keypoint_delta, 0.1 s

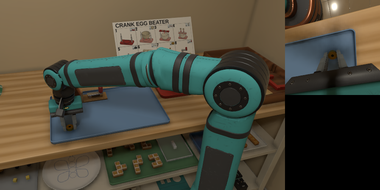R -254 644 712, 0 100 0, -95 0 -30, 26. Camera 662, 2 57 82, 100 -3 0

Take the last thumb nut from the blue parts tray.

R502488501489501497511501503
